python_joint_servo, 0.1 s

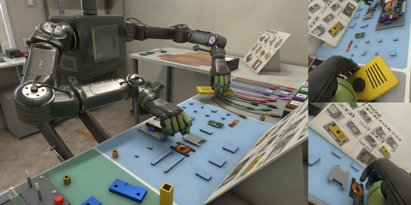R joints 58 45 -79 118 1 -82 87, 544 -182 26, 44 -9 -89, 87 -18 45, 19, tips 17 20 106, 18 65 107, 6 44 74, -10 41 65, -21 39 60. L joints 80 56 -83 90 103 -57 -30, 526 228 53, -3 -1 -100, -53 85 0, 67, tips 15 -8 124, 20 -90 125, 4 -90 126, -12 -91 122, -27 -85 109. Torso joints 327. Base. Camera 765 -709 388, -47 79 -40, 86 51 1
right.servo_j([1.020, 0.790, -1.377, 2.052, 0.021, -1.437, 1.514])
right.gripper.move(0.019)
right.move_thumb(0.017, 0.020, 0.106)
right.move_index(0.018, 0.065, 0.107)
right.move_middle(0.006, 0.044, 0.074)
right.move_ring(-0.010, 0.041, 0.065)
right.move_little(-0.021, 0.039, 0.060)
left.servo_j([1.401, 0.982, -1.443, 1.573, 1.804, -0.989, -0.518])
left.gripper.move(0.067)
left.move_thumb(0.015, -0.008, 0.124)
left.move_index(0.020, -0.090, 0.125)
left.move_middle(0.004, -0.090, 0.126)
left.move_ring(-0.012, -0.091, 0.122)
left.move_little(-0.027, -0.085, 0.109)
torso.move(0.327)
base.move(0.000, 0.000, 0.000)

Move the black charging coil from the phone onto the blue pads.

right.servo_j([1.025, 0.790, -1.371, 2.057, 0.033, -1.443, 1.506])
right.gripper.move(0.018)
right.move_thumb(0.017, 0.023, 0.106)
right.move_ring(-0.010, 0.040, 0.066)
left.servo_j([1.401, 0.982, -1.443, 1.571, 1.804, -0.989, -0.518])
left.gripper.move(0.053)
left.move_thumb(0.019, -0.069, 0.100)
left.move_index(0.019, -0.051, 0.118)
left.move_middle(0.005, -0.069, 0.122)
left.move_ring(-0.011, -0.081, 0.121)
